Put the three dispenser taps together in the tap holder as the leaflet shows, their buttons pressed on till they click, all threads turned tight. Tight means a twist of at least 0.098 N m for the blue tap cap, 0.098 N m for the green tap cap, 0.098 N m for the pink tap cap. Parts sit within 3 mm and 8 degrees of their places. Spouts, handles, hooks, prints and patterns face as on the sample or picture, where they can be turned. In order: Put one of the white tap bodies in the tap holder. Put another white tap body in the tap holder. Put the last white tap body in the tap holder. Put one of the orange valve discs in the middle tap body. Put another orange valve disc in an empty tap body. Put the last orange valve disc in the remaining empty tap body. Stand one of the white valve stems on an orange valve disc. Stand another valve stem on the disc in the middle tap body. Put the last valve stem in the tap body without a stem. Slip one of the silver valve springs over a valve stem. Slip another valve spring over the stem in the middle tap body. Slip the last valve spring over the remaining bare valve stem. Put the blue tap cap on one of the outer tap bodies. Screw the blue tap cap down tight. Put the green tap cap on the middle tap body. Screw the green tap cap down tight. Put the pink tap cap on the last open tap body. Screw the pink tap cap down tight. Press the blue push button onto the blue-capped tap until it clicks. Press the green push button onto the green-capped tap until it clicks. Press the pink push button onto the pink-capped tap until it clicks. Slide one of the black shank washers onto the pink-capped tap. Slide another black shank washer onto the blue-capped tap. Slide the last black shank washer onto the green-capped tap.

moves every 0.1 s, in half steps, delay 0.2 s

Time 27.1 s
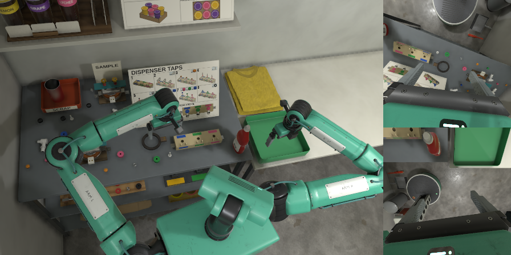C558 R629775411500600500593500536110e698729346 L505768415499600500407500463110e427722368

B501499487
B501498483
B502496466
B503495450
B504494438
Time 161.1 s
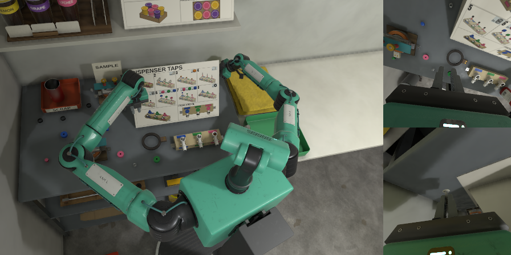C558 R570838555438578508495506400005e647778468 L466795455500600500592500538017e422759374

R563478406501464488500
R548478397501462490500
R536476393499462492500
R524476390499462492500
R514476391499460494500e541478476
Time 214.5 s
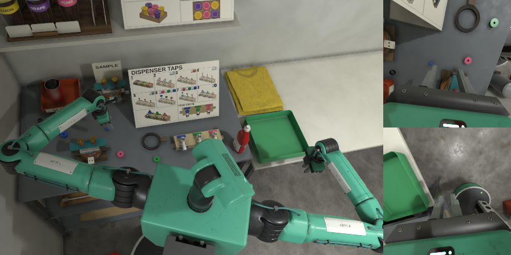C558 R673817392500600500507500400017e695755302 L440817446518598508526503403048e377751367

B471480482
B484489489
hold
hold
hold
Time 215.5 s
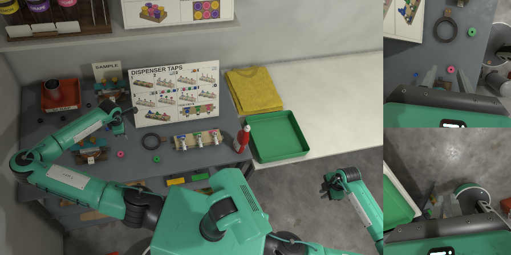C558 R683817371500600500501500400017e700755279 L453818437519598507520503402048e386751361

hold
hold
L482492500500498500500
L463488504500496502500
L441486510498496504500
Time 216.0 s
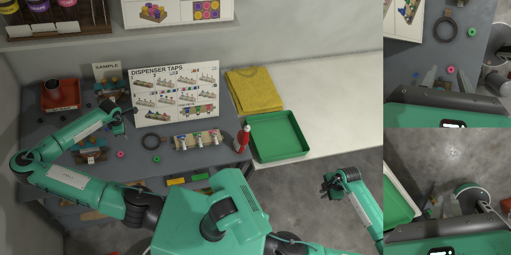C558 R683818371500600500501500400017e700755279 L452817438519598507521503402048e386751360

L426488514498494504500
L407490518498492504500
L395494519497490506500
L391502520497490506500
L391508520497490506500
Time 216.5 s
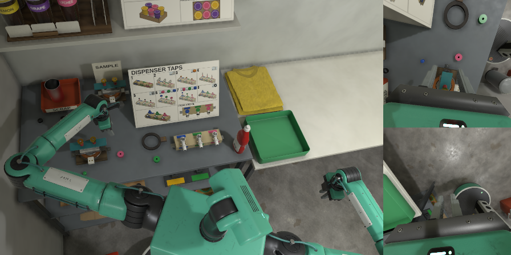C558 R683818371500600500501500400017e700755279 L431815442515599505527501404048e384747355

L391514520497492508500
L393518520497492508500
L395524521497490508500
L395530519497490506500
L397536519497490506500
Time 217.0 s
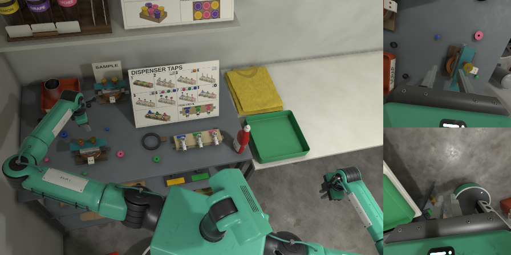C558 R683817371500600500501500400017e700755279 L403819447509600503535500406048e384747355

L399542519497490508500
L405554518497490508500
L414562517499490508500
L434566511499492508500
L455562507499494506500
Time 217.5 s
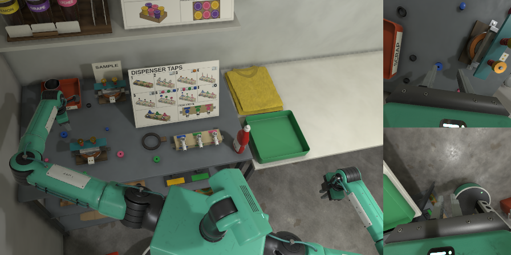C558 R683817371500600500501500400017e700755279 L377832452504600501543499410048e386753362

L475554503500494504500
L488542501500496504500
L498528500500498504500
L500516498
L502506498
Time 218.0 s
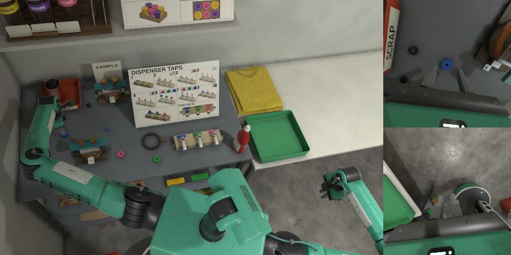C558 R683817371500600500501500400017e700755279 L370845454500600499547499412048e389759368

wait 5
L502496498
hold
hold
hold
L498506496
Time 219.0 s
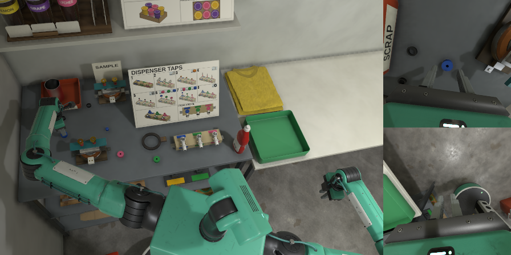C558 R683817371500600500501500400017e700755279 L371846454500600500547500412048e389759368

L497514494
L497524494
L498530496502498500500
L498528496
L498522496
L500516498
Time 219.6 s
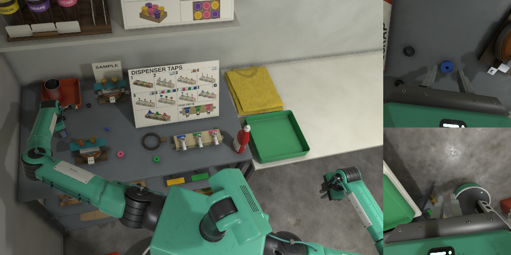C558 R683817371500600500501500400017e700755279 L370852453500600500548500412048e390761369

L502512498
L500508498
L500504498
hold
hold
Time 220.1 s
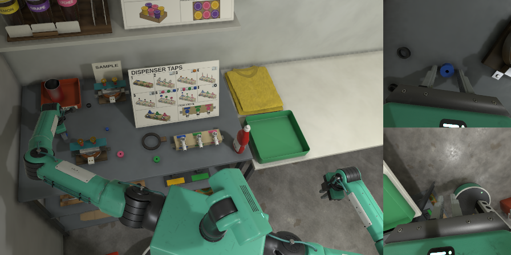C558 R683817371500600500501500400017e700755279 L370856453500600500548500412048e390763370

L500496496500500500480
hold
L500498498
hold
hold
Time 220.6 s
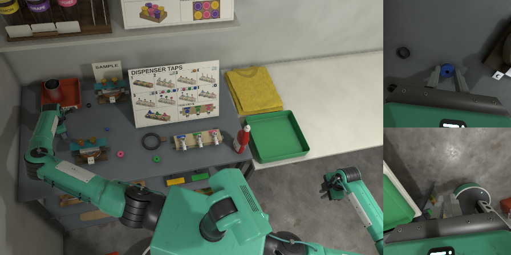C558 R683817371500600500501500400017e700755279 L370856453500600500548500412033e390763370

L500498498
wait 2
L500486498
L502470498500498500500
L510446497500490500500
L529430495500478500500
L557426494502470500500
L585436493502466500500
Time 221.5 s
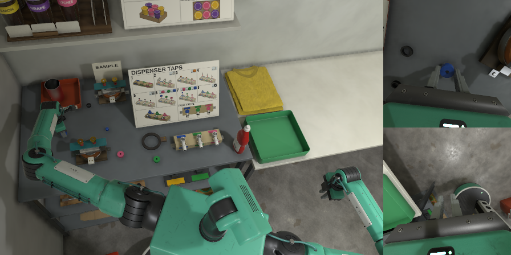C558 R683817371500600500501500400017e700755279 L371849453500600500552500415033e388758367

L601450493502464500500
L607462494502464498500
L612470492500464498500
L612476490500464498500
L612480492502464498500
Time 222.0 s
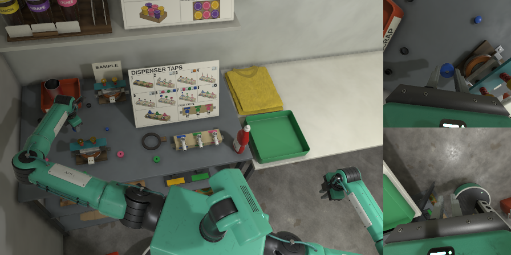C558 R683818371500600500501500400017e700755279 L395835452499600503576502435033e386753362

L614482492502464498500
L614484492500462498500
L614486492500462498500
L614488492502464498500e516522538
L614488492502464498500e520522542
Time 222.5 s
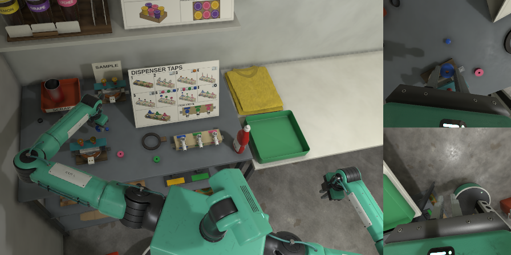C558 R683817371500600500501500400017e700755279 L425830451499600504593502463033e388756366

L614488492502464498500e525526549
L612490492502464498500
L612492492502464498500
L612492492500464498500
L614494492500464498500
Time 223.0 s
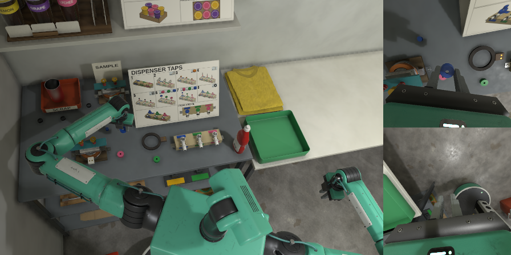C558 R683818371500600500501500400017e700755279 L454828449498600506600502495033e394763378

L614494492502464498500
L612494492502464498500
L614494492502464498500e567534568
L614496492502464498500e575532569
L613498494502462498500
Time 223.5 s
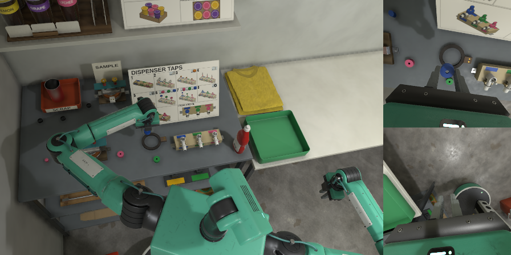C558 R683818371500600500501500400017e700755279 L484827448498600507596500527033e409773395

L611502494502462496500
L609504494502464496500
L597508493502470498500
L581510495502474498500
L557516496502478498500
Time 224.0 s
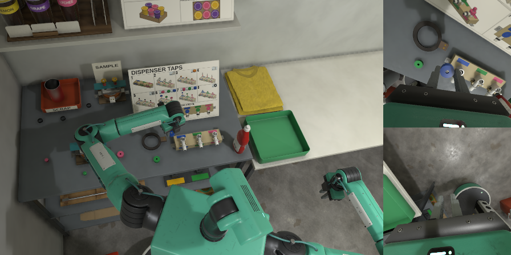C558 R683818371500600500501500400017e700755279 L514827447498600508582497557033e431782410

L536522498502484498500
L518520498502490498500
L504514500
L498506500500498500500
L496502498500498500500
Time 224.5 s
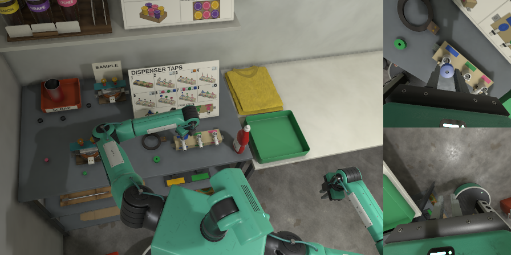C558 R683818371500600500501500400017e700755279 L526832446497600509572495569033e439787413

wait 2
L498498500
hold
L496500500
L492500501
L490502501
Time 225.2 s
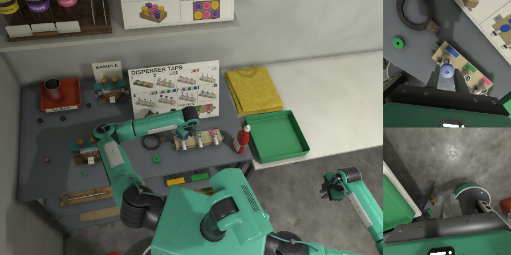C558 R683818371500600500501500400017e700755279 L526833447497600509572496569033e439787413

L490504501
L490506501
L492508501
L496510502
L498510500
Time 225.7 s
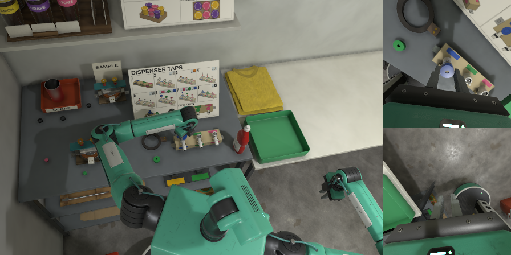C558 R683818371500600500501500400017e700755279 L524834447497600509572496569033e437787412

L498510500
L498510500
L498508500
L498508500
L498510500
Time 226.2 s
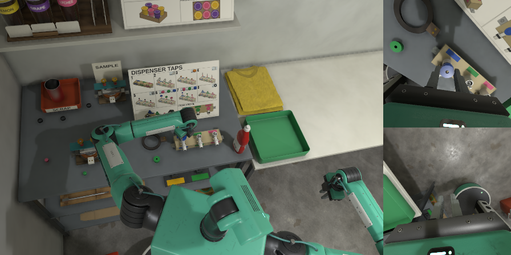C558 R683818371500600500501500400017e700755279 L524837448497600509572496569033e438788412

L498510500
L498508500
L496508500
L496508500
L498506500
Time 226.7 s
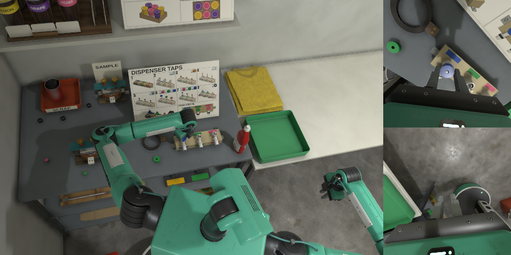C558 R683818371500600500501500400017e700755279 L524840448497600509572496569033e438789411

L498504500498500500500
L498502502492500497500
L498500504488500497500
L498500504488500497500
L498498502492500497500
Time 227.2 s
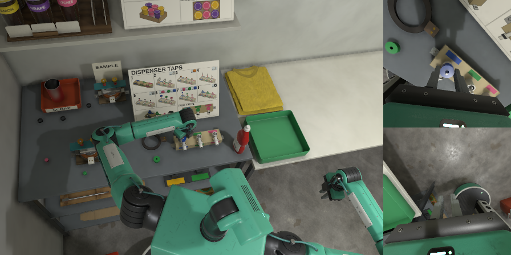C558 R683818371500600500501500400017e700755279 L524842449498600505572498570033e438790411

L498498500496500498500
hold
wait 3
L496500498
hold
hold
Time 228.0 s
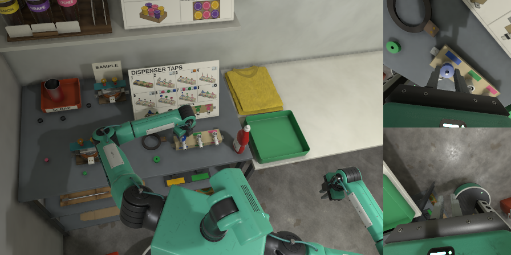C558 R683818371500600500501500400017e700755279 L524842449500600501572500569033e438790411

hold
L496500500500512500500
L496502500500536500500
L498502500500562500500
L498502498500580500500
L498502498500592500500
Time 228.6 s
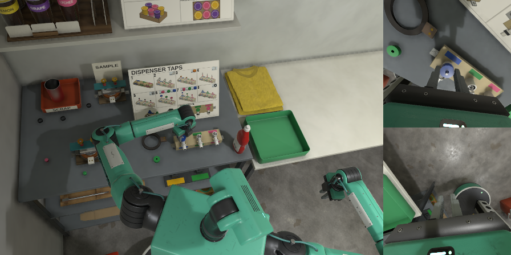C558 R683818371500600500501500400017e700755279 L523842449500600501583500556033e438789412

L496502498500596500500
L496502498500596500500
L496502498500596500500
L498502498500596500500
L498502498500596500500
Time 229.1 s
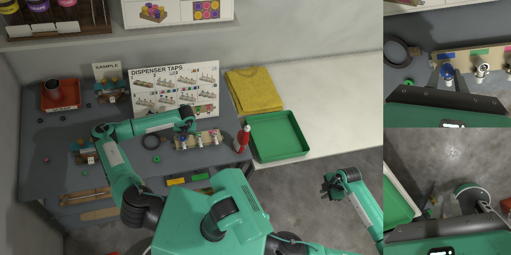C558 R683818371500600500501500400017e700755279 L523842449500600501597501478033e437785413

L498502500500598500500
L498502498500598500500
L498502498500596500500
L496502498500596500500
L496502500500596500500
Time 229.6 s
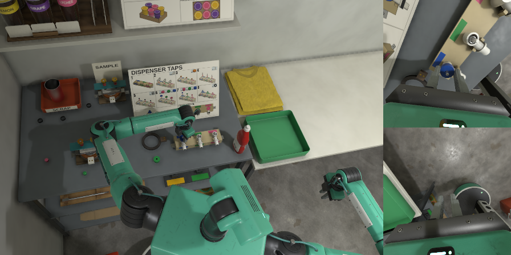C558 R683818371500600500501500400017e700755279 L523842449500600501546501411033e437781414

L496502500500596500500
L496502500500596500500
L496502498500598500500
L496502498500598502500
L498502498500596500500
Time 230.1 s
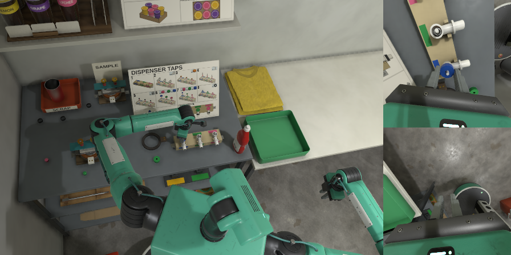C558 R683818371500600500501500400017e700755279 L523842449500600501462501407033e437778415

L498502498500596500500
L496502500500596500500
L496502500500596500500
L496502500500596500500
L498502498502598500500
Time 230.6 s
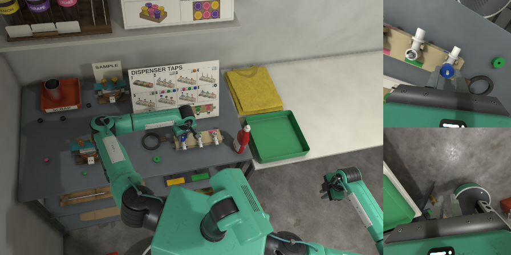C558 R683818371500600500501500400017e700755279 L523842449500600500405500469033e437775416

L498502498502598500500
L496502498500596500500
L496502500500590500500
L496502500500576500500
L498502498500558500500
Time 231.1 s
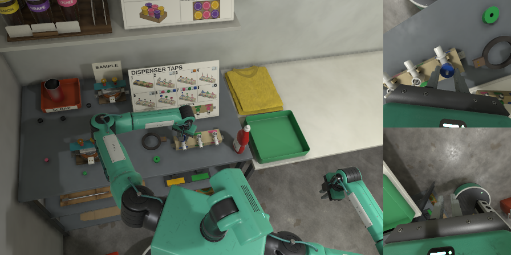C558 R683818371500600500501500400017e700755279 L523842449500600501415500552033e437773417

L498502498500532500500
hold
hold
L498498498
hold
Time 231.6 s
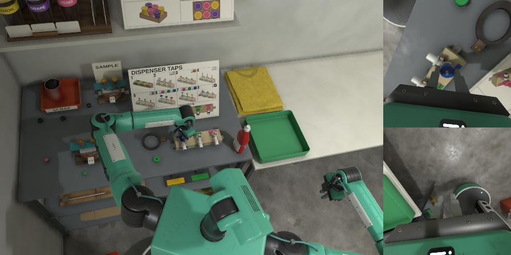C558 R683818371500600500501500400017e700755279 L523842449500600500437499578033e437772417

hold
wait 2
L498498500500500500510
L498498500500500500508
hold
hold
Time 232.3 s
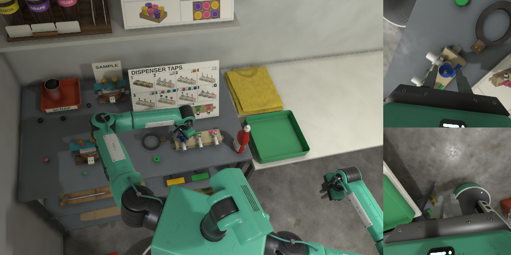C558 R683818371500600500501500400017e700755279 L523842449500600500437500578041e437772417

L498500498500486500500
L496502498500464500500
L496502500500436500500
L498500500500410500500
L498498498500396500500
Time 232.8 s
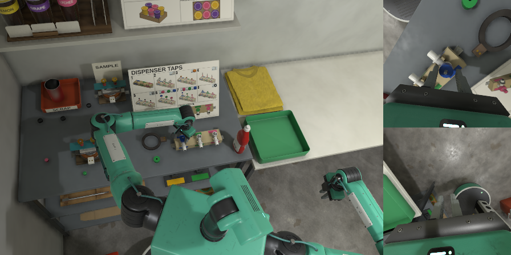C558 R683818371500600500501500400017e700755279 L523842449500600500420499560041e437773417

L498498498500390500500
L498498498500390500500
L498500498500390500500
L498500498500390500500
L498498500502390500500
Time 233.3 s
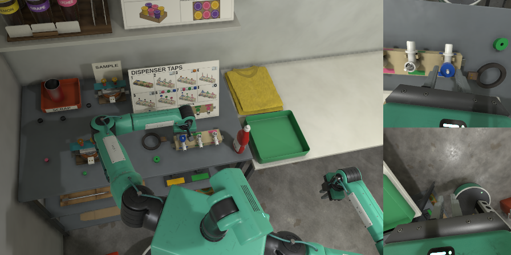C558 R683818371500600500501500400017e700755279 L523842449500600500405500468041e437777416

L498498500502390500500
L498498498500390500500
L498498498500390500500
L498500498500390500500
L498500500500392498500
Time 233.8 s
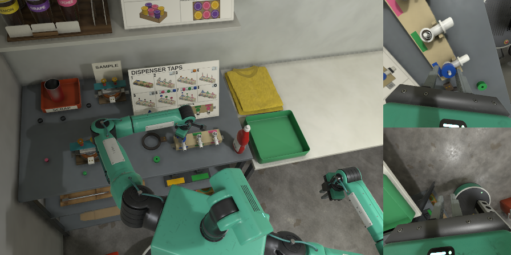C558 R683818371500600500501500400017e700755279 L523842449499600500476500403041e437781414

L498498500500392498500
L496498498500390500500
L498498498500390500500e506512499
L498498498500390500500
L498498500500390500500
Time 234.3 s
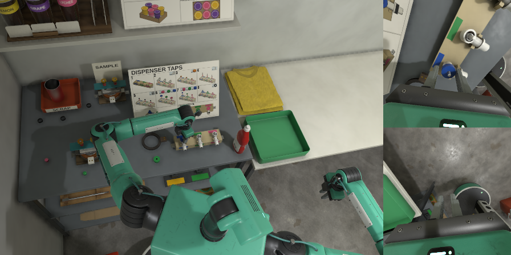C558 R683818371500600500501500400017e700755279 L523842449500600500568500427041e437785413

L498500498500390500500
L498500498500390500500
L498498498500390500500
L498498500500390500500
L498498500500390500500
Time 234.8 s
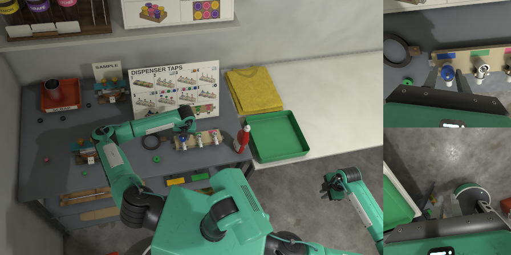C558 R683818371500600500501500400017e700755279 L523842449500600500599500517041e438790411

L498500498500390500500
L498500498500390500500
L498498498500392500500
L498498500500404500496
L498498500500424500500
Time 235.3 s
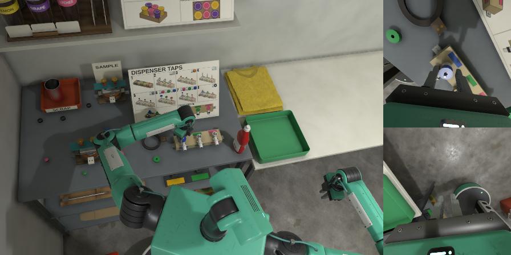C558 R683818371500600500501500400017e700755279 L523842449500600501540499592041e440796409

L498500498500450500500
L498500498500478500500
L498498498500494500500
hold
L498498500500500500497
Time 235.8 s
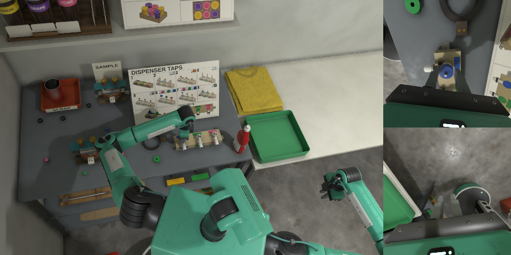C558 R683818371500600500501500400017e700755279 L523842449500600501501499600037e441799408

hold
hold
L498498498500500500495
hold
hold
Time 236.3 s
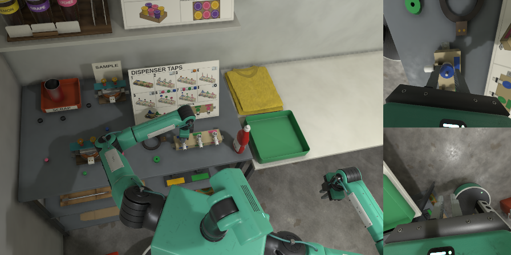C558 R683818371500600500501500400017e700755279 L523842449499600500501500600033e441799408

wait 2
L496500500500514500500
L496502498500538500500
L498502498500562500500
L498504498500580500500
L498504500500590500500
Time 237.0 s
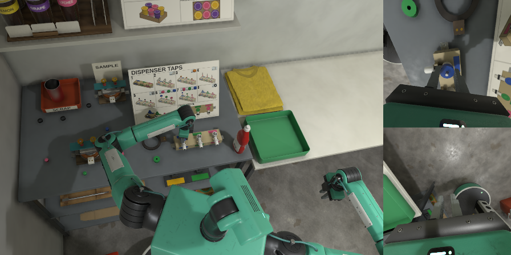C558 R683818371500600500501500400017e700755279 L523842449499600501519500598032e440797408

L496502498500596500500
L496502498500596500500
L496504498500596500500
L496502498500596500500
L496502498500596500500
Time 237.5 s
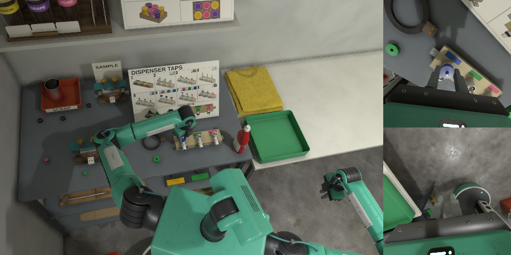C558 R683818371500600500501500400017e700755279 L523842449500600501585500553032e439792410

L496502498500596500500
L496504500500596500500
L496502500500596500500
L496502498500594500500
L496502498500594500500
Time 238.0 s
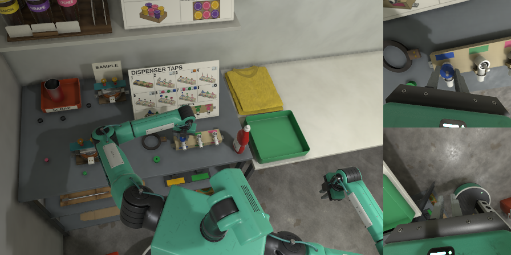C558 R683818371500600500501500400017e700755279 L524842449500600501595500469032e438788412

L496502498500596500500
L496502498500596500500
L496504498500596500500
L498502500500596500500
L498502500500596500500
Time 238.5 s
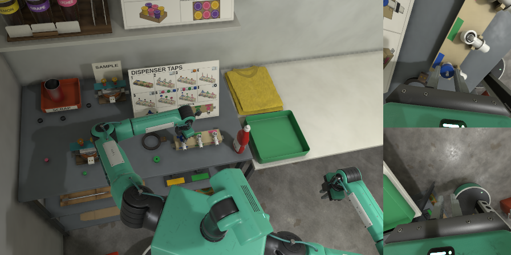C558 R683818371500600500501500400017e700755279 L523842449500600500539501408032e437784413

L496502500500596500500
L496502498500594500500
L496504498500594500500
L496502498500596500500
L496502498500596500500
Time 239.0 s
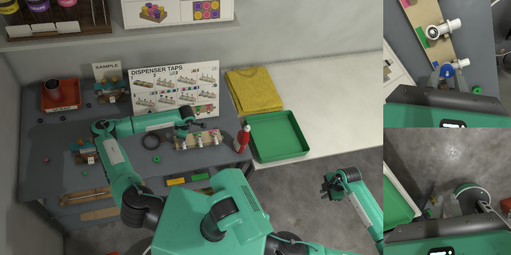C558 R683818371500600500501500400017e700755279 L523842449499600501455500411032e437780415

L498502498500596500500
L498502498500596500500
L498502500500594500500
L496502500500594500500
L496502498500596500500
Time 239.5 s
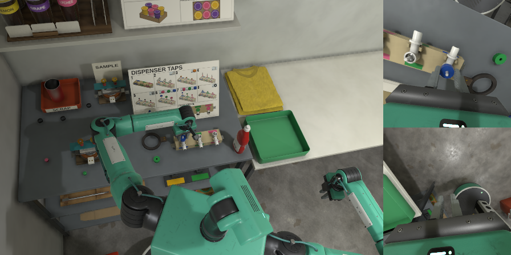C558 R683818371500600500501500400017e700755279 L524842449499600501403500476032e437777416

L496504498500596500500
L496502498500596500500
L496502498500586500500
L496502498500570500500
L496502498500544500500
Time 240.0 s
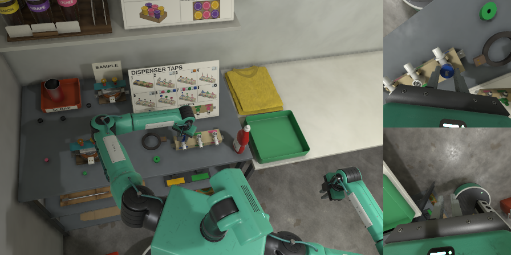C558 R683818371500600500501500400017e700755279 L523843449500600501418499558032e437774416

L498502498500520500500
hold
hold
L496502500498498500510
L496502500498498500509
